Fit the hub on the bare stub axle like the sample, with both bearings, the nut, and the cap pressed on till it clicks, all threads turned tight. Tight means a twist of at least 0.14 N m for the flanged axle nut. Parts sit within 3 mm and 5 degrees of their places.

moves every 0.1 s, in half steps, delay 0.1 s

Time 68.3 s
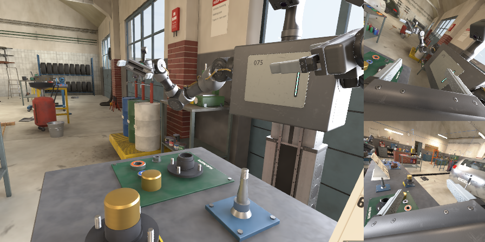C512 R448494463493507401408461504110e493533555 L556488366462507592585462537110e628531302

hold
B497500506
B490500520
B481499538
R506496499 L508498501 B474499553
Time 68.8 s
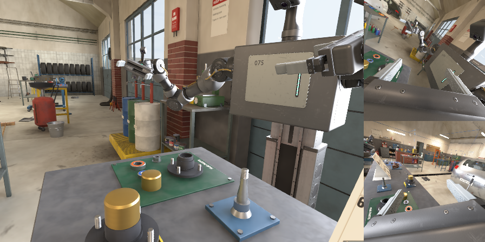C512 R449495459496507400408461500110e492533554 L561488366459507591583462541110e633531304

L510498501 B470498559
B470498559
B475499550
B482499534
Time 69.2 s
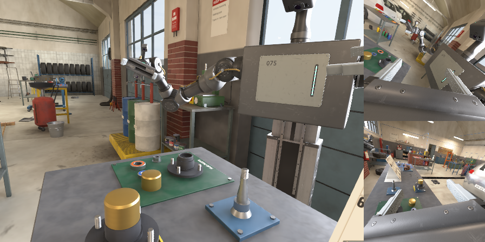C512 R460494441514507401409461484110e484533542 L587488369443507582575462555110e666531320

B491500516
R496502502
L494500497
R498502500
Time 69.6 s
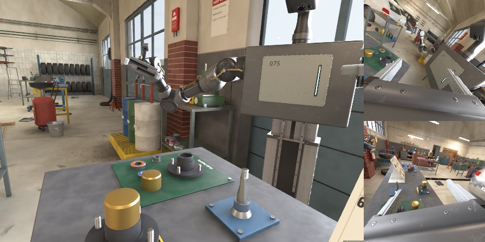C512 R462494438518507402410461481110e482533537 L592488371440507580572462558110e678531328

hold
hold
hold
hold
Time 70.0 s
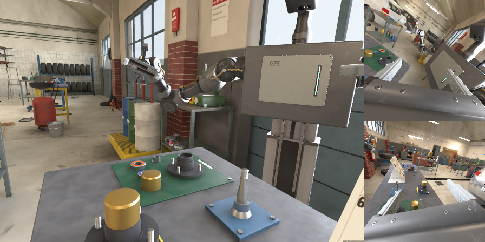C512 R462494438518507402410461481110e482533538 L592488371440507580572462558110e677531328

R499524488506506497464
R499550476515512494500
R500576466521518490500
R498590464523522489500
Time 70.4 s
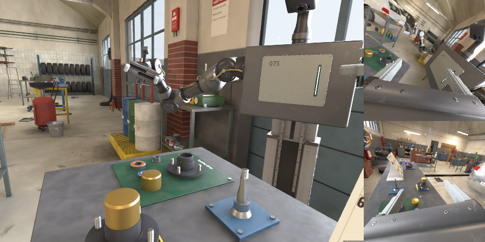C512 R462501434513513402408465483092e483534538 L592488371440507580572462558110e677531328

R500598464524524487500
R498600466524526485500
R498598468524526485500
R497598470524526485500
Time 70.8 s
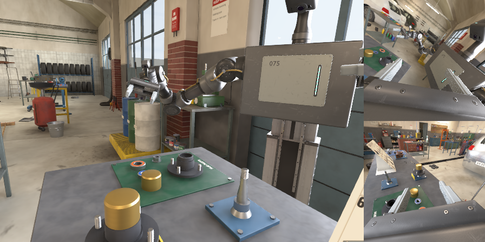C512 R461521427499528404403476494074e485537537 L592488371440507580572462558110e677531328

R499596470524526485500
R499596472522528484500
R499594474522528484500
R499594476520528482500
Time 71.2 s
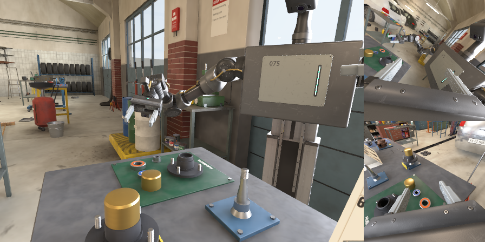C512 R461541421485544411401487510074e484540534 L592488371440507580572462558110e677531328

R499594476520528482500
R500592478518528482500e497532453
R500580482516524486500e501532456
R500570486514520487500e505530460
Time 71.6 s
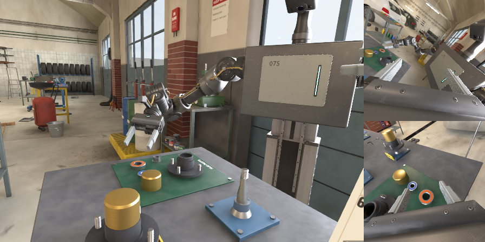C512 R461560416475557422404497528074e483545527 L592488371440507580572462558110e677531328

R499552490509514491500
R501538494
R500520498
hold
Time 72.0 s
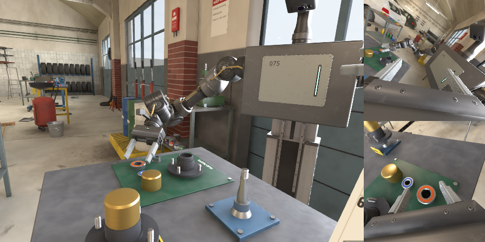C512 R461570414473563427406500535074e485550521 L592488371440507580572462558110e677531328

hold
hold
R502510502
R502520504
R502524504
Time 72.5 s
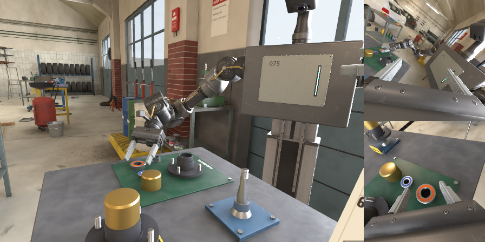C512 R461571414473563427406500535074e486552521 L592488371440507580572462558110e677531328

R502518502
R500510500
R500504500
hold
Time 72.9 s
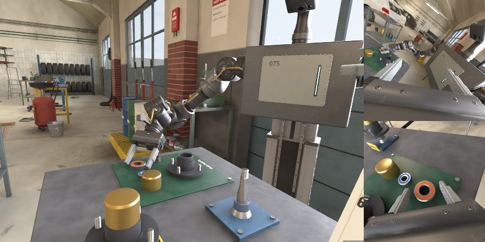C512 R461574414473563427406500535074e490554522 L592488371440507580572462558110e677531328

R500500500500500500465
R500500500
hold
hold
hold
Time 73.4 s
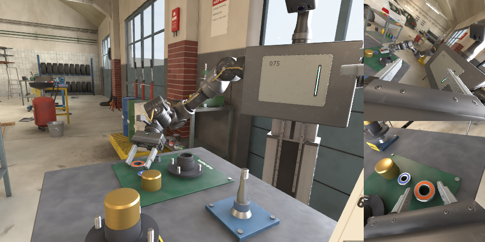C512 R461575414473563427406500535057e490554522 L592488371440507580572462558110e677531328

hold
hold
hold
R504476482500498500500
R510452461500496500500
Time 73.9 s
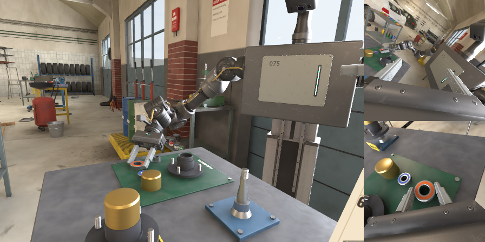C512 R461574414473563427406500535051e490554522 L592488371440507580572462558110e677531328

R525432440500492500500
R544430429500490500500e423442419
R561432424500488500500e421426413
R573438424500488500500e428420405
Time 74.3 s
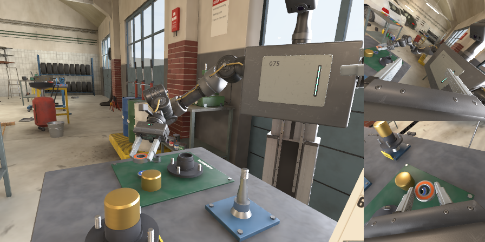C512 R466563404476563426405500531051e478547510 L592488371440507580572462558110e677531328

R581448427500486500500e443426397
R585454427500486500500e454428388
R589458428500486498500e465426383
R589458428500488498500e476422376
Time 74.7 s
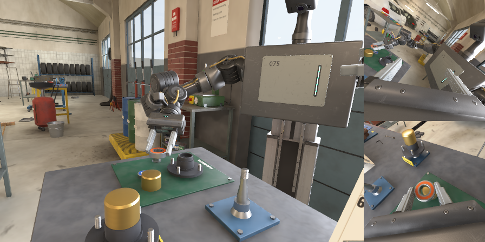C512 R484552387483563424402500522051e465532489 L592488371440507580572462558110e677531328

R593462428500488500500e488420372
R594468430500488500500e500418375
R598472433500488500500e510414378
R598474437500488500500e521412384
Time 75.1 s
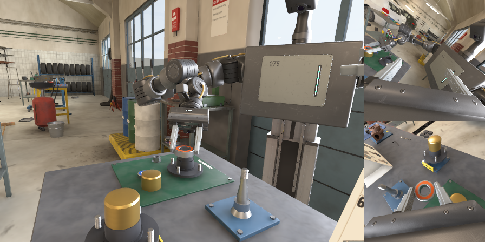C512 R502545372489563423401500514051e462516464 L592488371440507580572462558110e677531328

R602478437500486500500e531410389
R601486441500488500500e542414394
R596494451500488500500e547426409
R585502463500490500500e547452425
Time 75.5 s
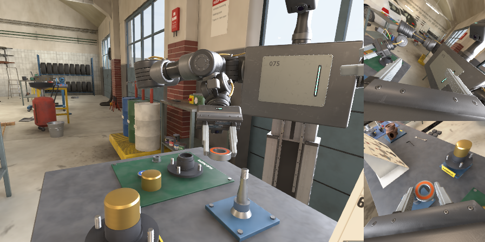C512 R523541359495563422400500506051e468499441 L592488371440507580572462558110e677531328

R561510481
R537516494
R516514500500498498500
R506508501
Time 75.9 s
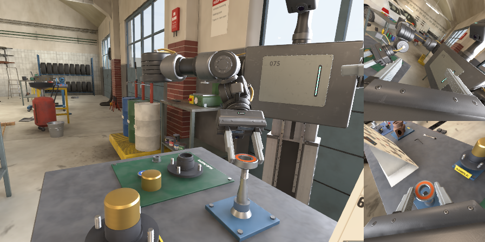C512 R534543355498563422400500502051e476493428 L592488371440507580572462558110e677531328

hold
hold
hold
R500512502
R498528504
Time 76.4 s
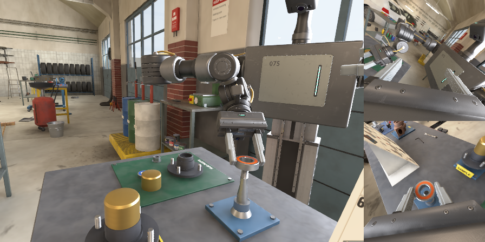C512 R534544355499563422400500501051e476495429 L592488371440507580572462558110e677531328

R498544504
R498552502
R500556502
R502554500
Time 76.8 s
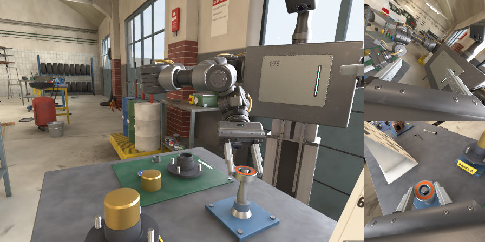C512 R534551355499563423400500501051e475503431 L592488371440507580572462558110e677531328

R502544500
R500530502
R498516502
hold
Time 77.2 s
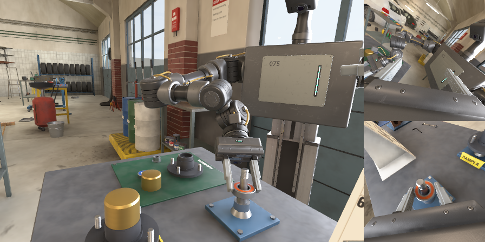C512 R534561355499563422400500501051e475514435 L592488371440507580572462558110e677531328

hold
R500508502502500500500
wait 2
R500508502502500500512
R500506502502498500500
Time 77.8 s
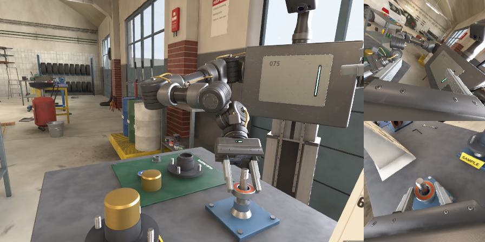C512 R534561355499562422400500501051e475515436 L592488371440507580572462558110e677531328

R500504500
R500500502502500500500
R500480502502502500500
R502466504
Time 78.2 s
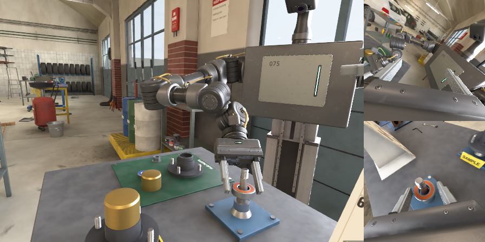C512 R534562355499563422400500501063e475515436 L592488371440507580572462558110e677531328

R502468502
R500484502500500500467
hold
R498502500
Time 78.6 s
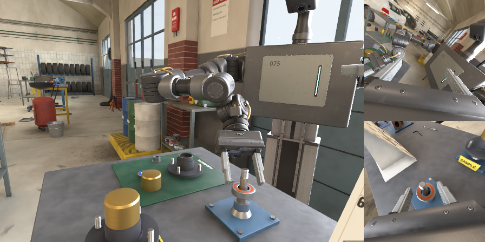C512 R534556356499563422400500501059e475509433 L592488371440507580572462558110e677531328

R500504500
R502506500
R500510500
R500518500
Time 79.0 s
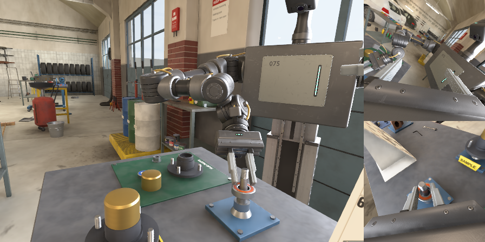C512 R534557356499563422400500501030e475509433 L592488371440507580572462558110e677531328

R498522502
R500532502e499524512
R498536500
R500538500
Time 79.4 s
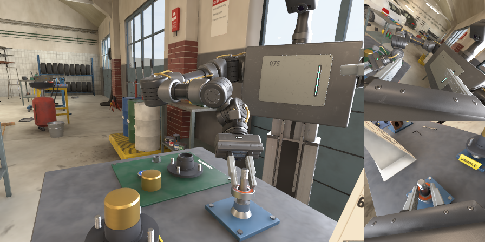C512 R534559356499562422400500502030e475513435 L592488372440507580572462558110e677531328

R500538500
R498542500
R498544500
R498552502
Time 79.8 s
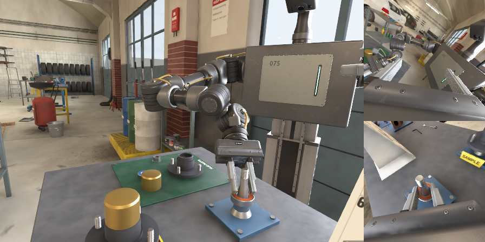C512 R534562356499561421400500502030e474517437 L592488372440507580572463558110e678531328

R496554502
hold
hold
hold
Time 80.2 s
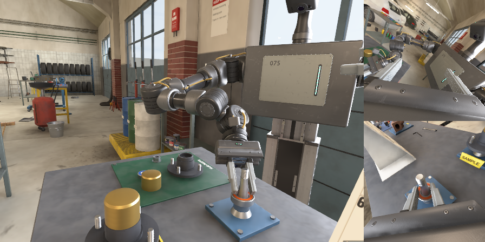C512 R534562356498558419400500502030e474520440 L593488372440507580572463558110e678531328

hold
R496526502
R496500504
R493476511
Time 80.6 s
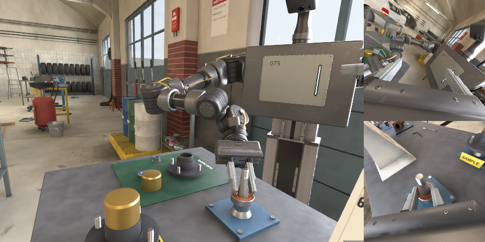C512 R534562356498558419400500502030e474519439 L593488372440507580572463558110e678531328

R491452529506498501500
R488428549502492500500
R483420562500486500540
R474422568500482500540
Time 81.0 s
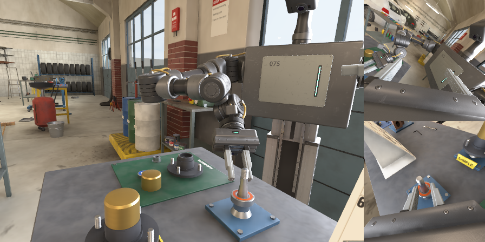C512 R533554361501562422400500499030e472507437 L592488371440507580572462558110e677531327

R466430571500482500540e450438589
R459440578500482500500e443458616
R452452583498480500500e447482649
R444478586498480500500
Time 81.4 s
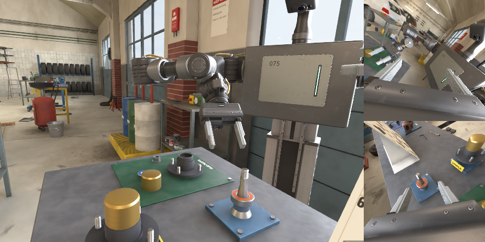C512 R526540376510562422401500487072e462495454 L592488371440507580572462558110e677531328

R436502585498482500500
R433526577498482500500
R436544571498480500500
R444560564498482500500
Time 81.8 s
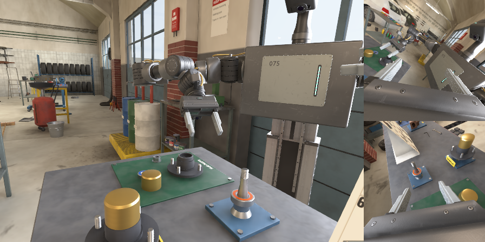C512 R514539393520561424403500475072e456500489 L592488371440507580572462558110e677531328

R453570559498482500500
R464570550498484500500
R475564541498486500500
R490548531500492500500
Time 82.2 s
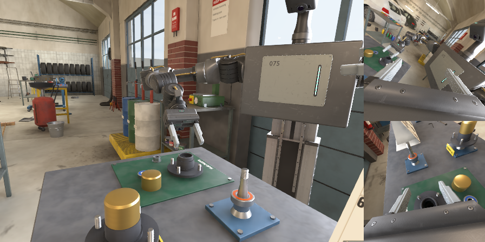C512 R505550404529561426407500464072e460504514 L592488371440507580572462558110e677531328

R500532522500496500500
R501516512
hold
hold
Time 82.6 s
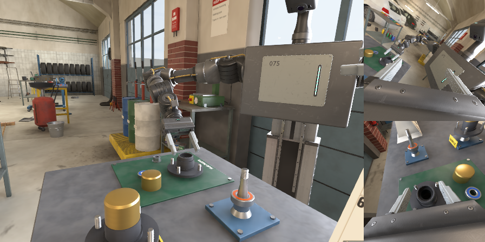C512 R503559410533560427409500459072e462505519 L592488371440507580572462558110e677531328

hold
R502508504
R501516508
R499520508
R500518504
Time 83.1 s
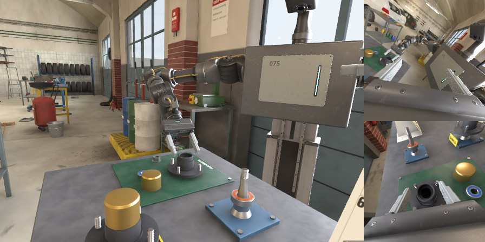C512 R503561410533560427409500459072e463506520 L592488371440507580572462558110e677531328

hold
R500504500
hold
R500500500500500500465
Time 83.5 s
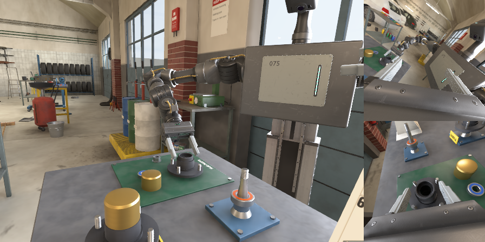C512 R503563411533560427409500459072e463506520 L592488371440507580572462558110e677531328

hold
hold
hold
hold
hold
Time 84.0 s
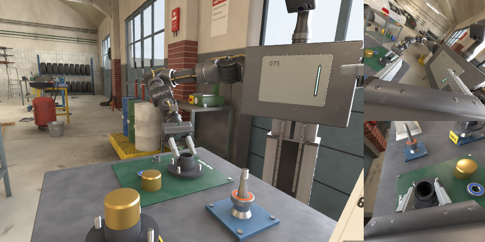C512 R503563411533560427409500459050e463506520 L592488371440507580572462558110e677531328

hold
hold
R502500502500498500523
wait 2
R500498500500502500500
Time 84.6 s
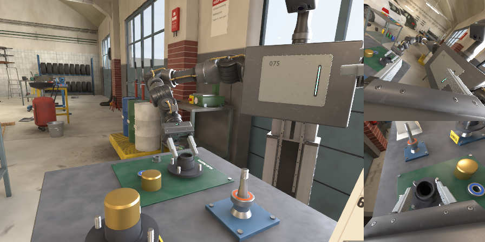C512 R503563411533560427409500458070e463506520 L592488371440507580572462558110e677531328

R498490500
R498482500
R500480500
R502484500
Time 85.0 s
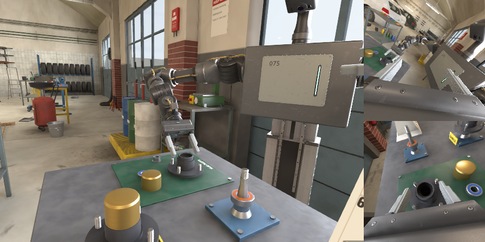C512 R503561411532560427409500459073e463506521 L592488371440507580572462558110e677531328

hold
R500496500
hold
hold
hold
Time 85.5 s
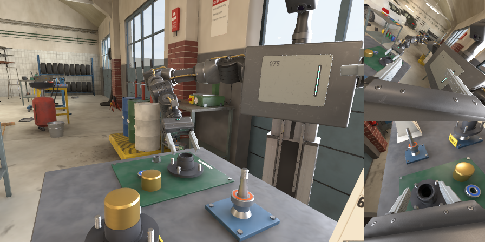C512 R503559411532560427409500459073e463505521 L592488371440507580572462558110e677531328

R501510494
R501518490
R501520492
R500516498
hold
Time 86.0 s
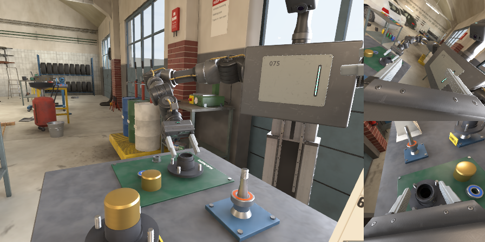C512 R503562410532560427409500459073e463507519 L592488371440507580572462558110e677531328

hold
R500500500
R500502500500500500465
hold
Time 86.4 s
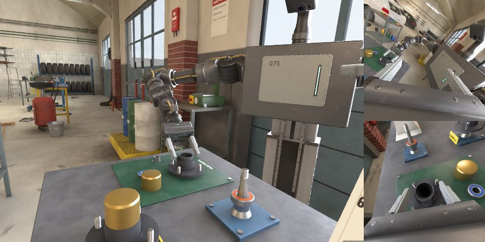C512 R503563410532560427409500459073e463507519 L592488371440507580572462558110e677531328

hold
hold
hold
hold
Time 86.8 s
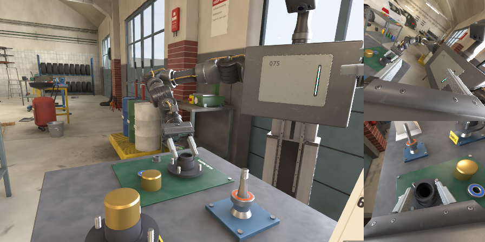C512 R503563410533560427409500459055e463507519 L592488371440507580572462558110e677531328

R500500500
hold
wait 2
R496480481
R495458459e486492460
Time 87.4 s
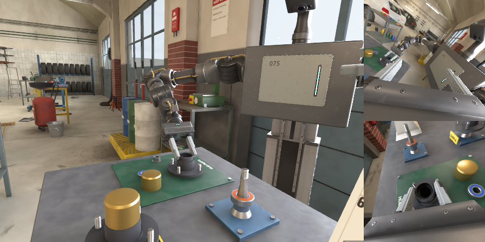C512 R503563410532560427409500459050e463507519 L592488371440507580572462558110e677531328

R504432432e479490433
R517416421
R530414417
R536420415
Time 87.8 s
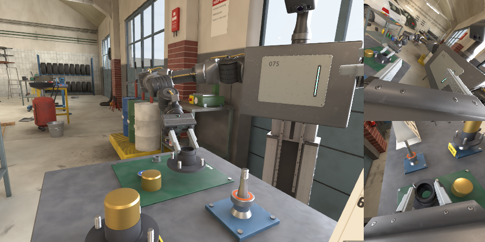C512 R504552397532561428409500459050e459506507 L592488371440507580572462558110e677531327

R544430416
R546434417
R552438415
R558442416e512470381
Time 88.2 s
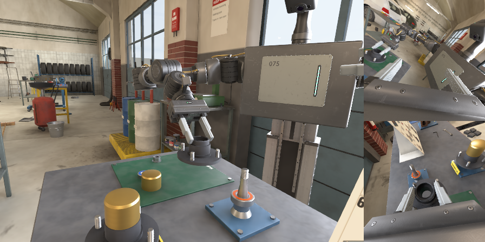C512 R513539379532561428409500459050e456503484 L592488371440507580572462558110e677531327

R564448419e517468385
R565456423e527472388
R566470431e534480397
R565488443e530494415
